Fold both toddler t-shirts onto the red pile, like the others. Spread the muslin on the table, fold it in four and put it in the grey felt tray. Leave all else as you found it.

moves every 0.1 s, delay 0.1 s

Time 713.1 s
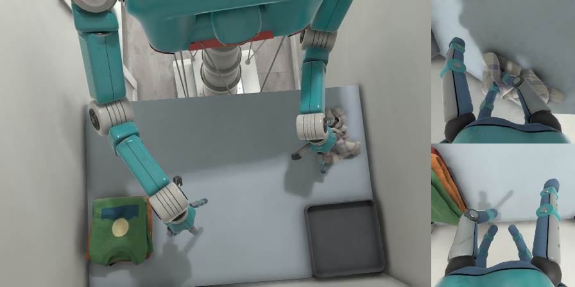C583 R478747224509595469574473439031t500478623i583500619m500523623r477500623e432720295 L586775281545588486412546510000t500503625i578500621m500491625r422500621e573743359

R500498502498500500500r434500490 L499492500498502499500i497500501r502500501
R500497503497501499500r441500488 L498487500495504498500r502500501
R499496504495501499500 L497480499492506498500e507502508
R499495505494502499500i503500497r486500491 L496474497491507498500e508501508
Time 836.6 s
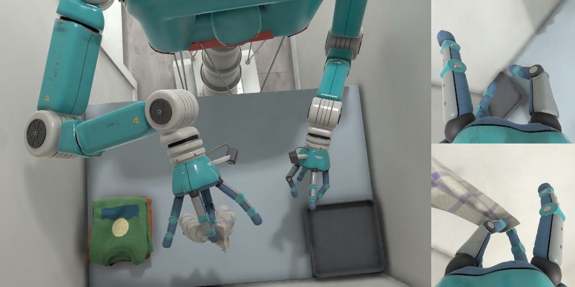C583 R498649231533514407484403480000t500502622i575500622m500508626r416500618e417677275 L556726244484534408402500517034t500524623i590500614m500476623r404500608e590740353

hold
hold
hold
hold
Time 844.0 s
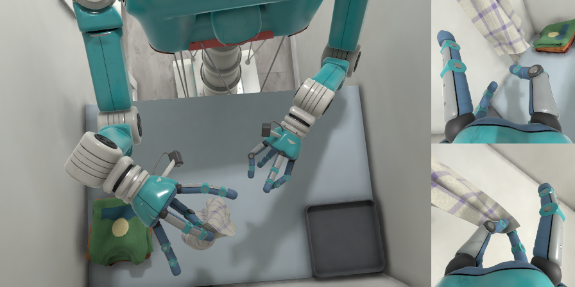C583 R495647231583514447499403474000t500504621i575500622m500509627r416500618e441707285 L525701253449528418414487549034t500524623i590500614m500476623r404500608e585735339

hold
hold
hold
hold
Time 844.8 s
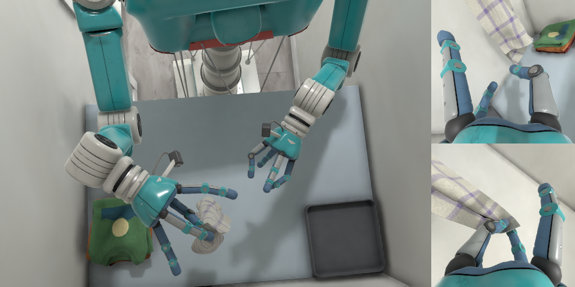C583 R495647231583514447499403474000t500504621i575500622m500509627r416500618e441707285 L525701253449528418414487549034t500524623i590500614m500476623r404500608e585735339

hold
hold
hold
hold
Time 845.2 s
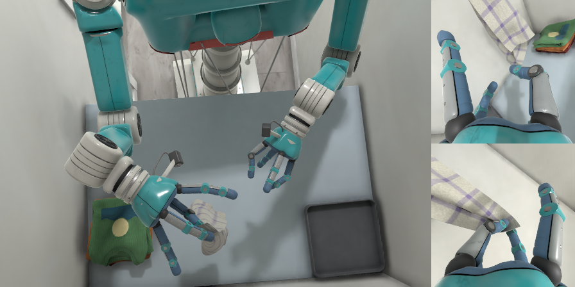C583 R495647231583514447499403474000t500504621i575500622m500509627r416500618e441707285 L525701253449528418414487549034t500524623i590500614m500476623r404500608e585735339

hold
hold
hold
hold
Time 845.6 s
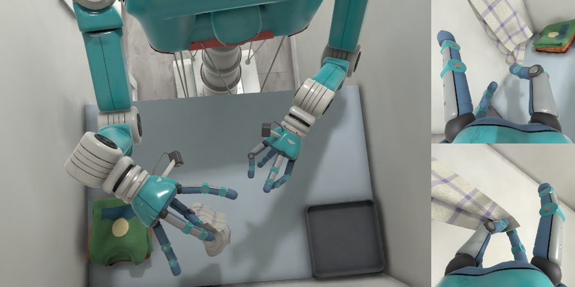C583 R495647231583514447499403474000t500504621i575500622m500509627r416500618e441707285 L525701253449528418414487549034t500524623i590500614m500476623r404500608e585735339

hold
hold
hold
hold
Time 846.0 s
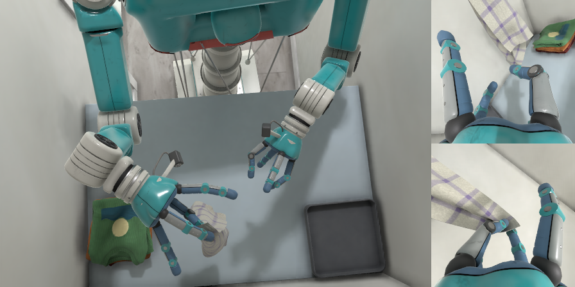C583 R495647231583514447499403474000t500504621i575500622m500509627r416500618e441707285 L525701253449528418414487549034t500524623i590500614m500476623r404500608e585735339

hold
hold
hold
hold
hold
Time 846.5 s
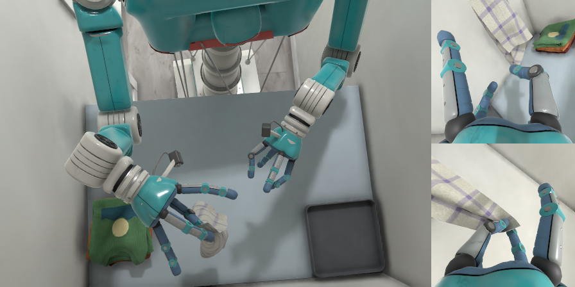C583 R495647231583514447499403474000t500504621i575500622m500509627r416500618e441707285 L525701253449528418414487549034t500524623i590500614m500476623r404500608e585735339

hold
hold
hold
hold
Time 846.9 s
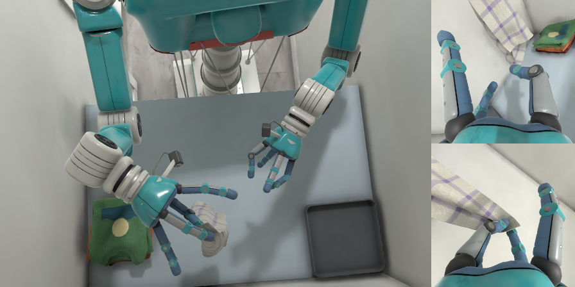C583 R495647231583514447499403474000t500504621i575500622m500509627r416500618e441707285 L525701253449528418414487549034t500524623i590500614m500476623r404500608e585735339

hold
hold
hold
hold
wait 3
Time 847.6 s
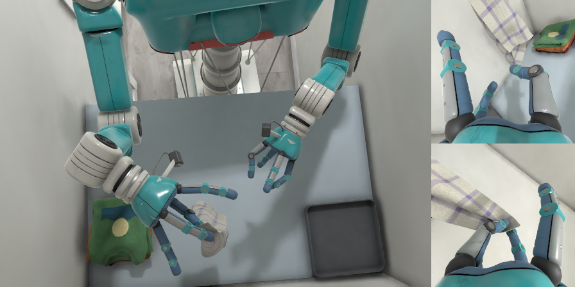C583 R495647231583514447499403474000t500504621i575500622m500509627r416500618e441707285 L525701253449528418414487549034t500524623i590500614m500476623r404500608e585735339

hold
hold
hold
hold
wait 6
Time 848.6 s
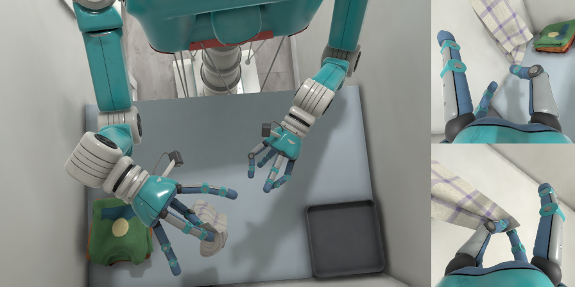C583 R495647231583514447499403474000t500504621i575500622m500509627r416500618e441707285 L525701253449528418414487549034t500524623i590500614m500476623r404500608e585735339

hold
hold
hold
hold
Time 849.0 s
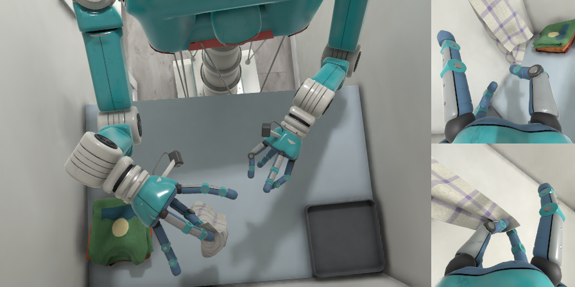C583 R495647231583514447499403474000t500504621i575500622m500509627r416500618e441707285 L525701253449528418414487549034t500524623i590500614m500476623r404500608e585735339

hold
hold
hold
hold
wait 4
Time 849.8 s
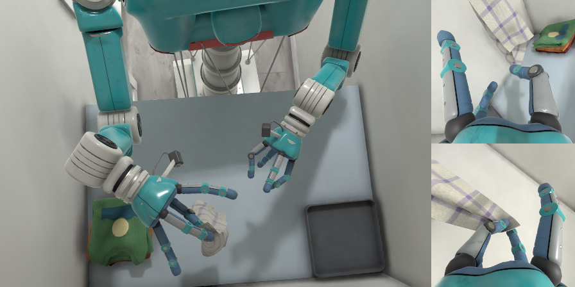C583 R495647231583514447499403474000t500504621i575500622m500509627r416500618e441707285 L525701253449528418414487549034t500524623i590500614m500476623r404500608e585735339

hold
hold
hold
hold
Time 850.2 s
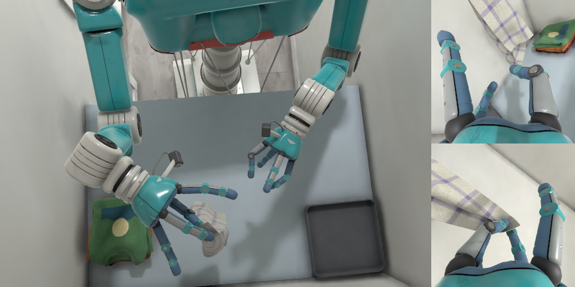C583 R495647231583514447499403474000t500504621i575500622m500509627r416500618e441707285 L525701253449528418414487549034t500524623i590500614m500476623r404500608e585735339

hold
hold
hold
hold
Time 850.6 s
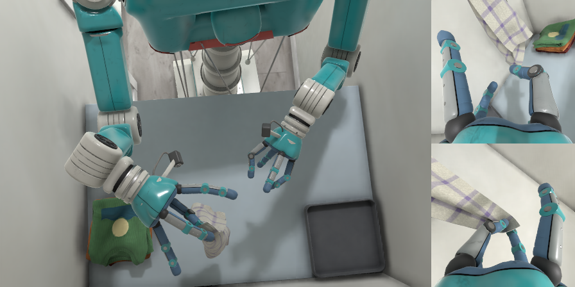C583 R495647231583514447499403474000t500504621i575500622m500509627r416500618e441707285 L525701253449528418414487549034t500524623i590500614m500476623r404500608e585735339

hold
hold
hold
hold
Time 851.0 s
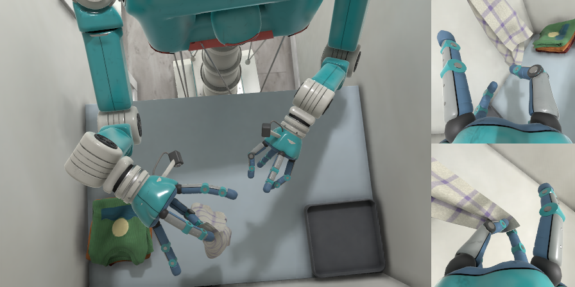C583 R495647231583514447499403474000t500504621i575500622m500509627r416500618e441707285 L525701253449528418414487549034t500524623i590500614m500476623r404500608e585735339

hold
hold
hold
hold
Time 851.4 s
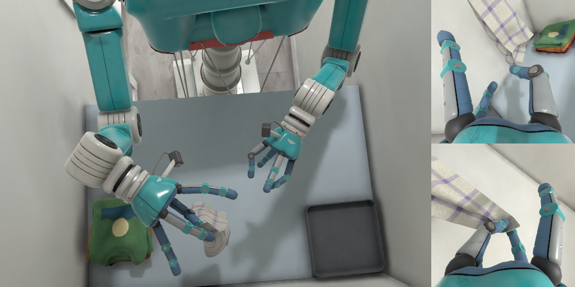C583 R495647231583514447499403474000t500504621i575500622m500509627r416500618e441707285 L525701253449528418414487549034t500524623i590500614m500476623r404500608e585735339

hold
hold
hold
hold
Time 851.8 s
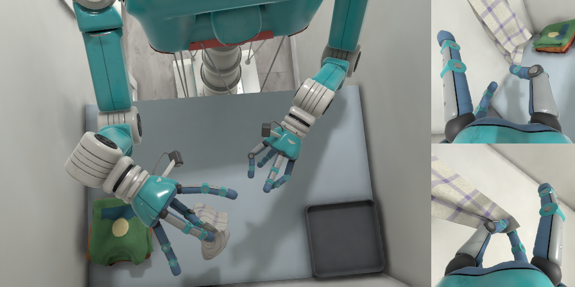C583 R495647231583514447499403474000t500504621i575500622m500509627r416500618e441707285 L525701253449528418414487549034t500524623i590500614m500476623r404500608e585735339

hold
hold
hold
hold
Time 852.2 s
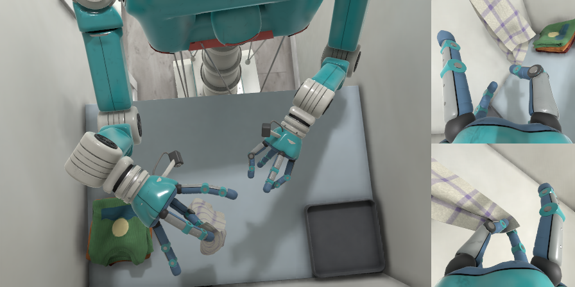C583 R495647231583514447499403474000t500504621i575500622m500509627r416500618e441707285 L525701253449528418414487549034t500524623i590500614m500476623r404500608e585735339

hold
hold
hold
hold
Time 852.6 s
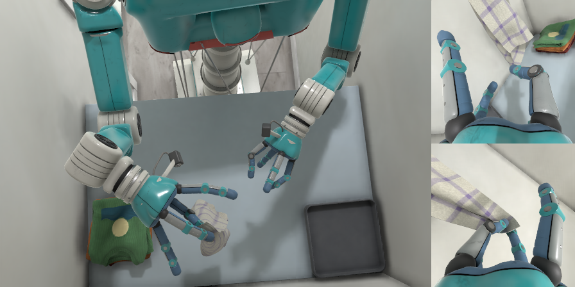C583 R495647231583514447499403474000t500504621i575500622m500509627r416500618e441707285 L525701253449528418414487549034t500524623i590500614m500476623r404500608e585735339

hold
hold
hold
hold
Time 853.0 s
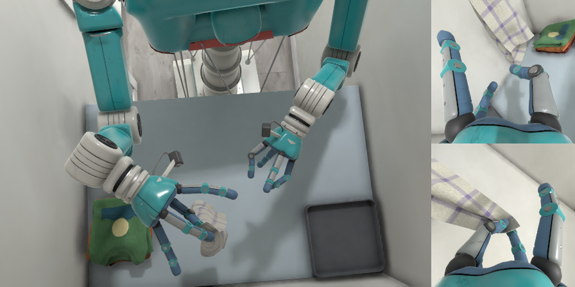C583 R495647231583514447499403474000t500504621i575500622m500509627r416500618e441707285 L525701253449528418414487549034t500524623i590500614m500476623r404500608e585735339

hold
hold
hold
hold
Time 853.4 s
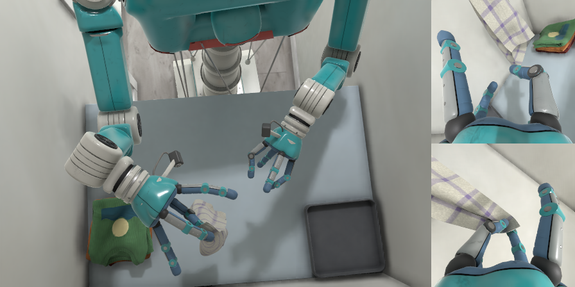C583 R495647231583514447499403474000t500504621i575500622m500509627r416500618e441707285 L525701253449528418414487549034t500524623i590500614m500476623r404500608e585735339

hold
hold
hold
R499499501 L499499501
R498499502500499500500 L498499501500501501500
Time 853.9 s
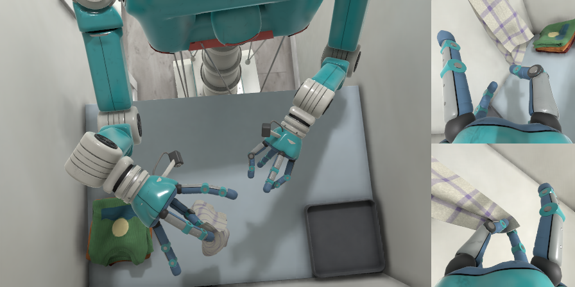C583 R495647231583514447499403474000t500504621i575500622m500509627r416500618e441707285 L525701253449528418414487549034t500524623i590500614m500476623r404500608e585735339

R497499502500497500500 L496500501500503501500
R497500503500496500500 L496501501500503501500
R496500503500496500500 L495501501499504501500
R496500504500496500500 L494501502499504501500
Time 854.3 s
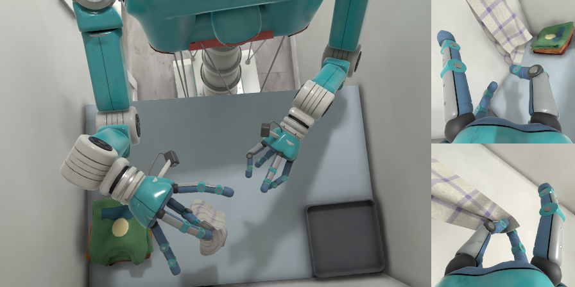C583 R493647232586514451500403474000t500504621i575500622m500509627r416500618e440707285 L523702254445526421416485553034t500524623i590500614m500476623r404500608e586735339

R496500504500495500500 L493501502500504501500
R495500504500495500500 L493501501500505502500
R495500503500495500500 L494501501500505502500
R496500503500495500500 L494500501500504501500
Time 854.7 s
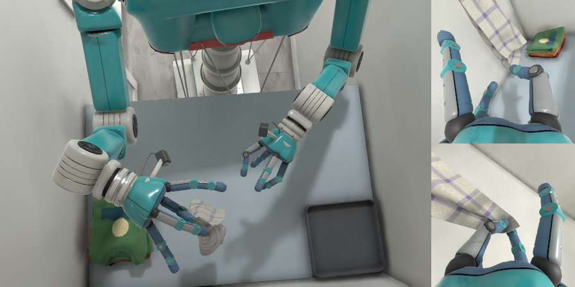C583 R492648233589514457502403474000t500504621i575500622m500509627r416500618e438707285 L520703254439525425421484559034t500524623i590500614m500476623r404500608e588734339

R496500504500495500500 L494500502500504501500
R496500504499495500500 L494501502500505502500
R496500504500495500500 L494502501499505502500
R496500503500495500500e501500500 L494501501499504501500
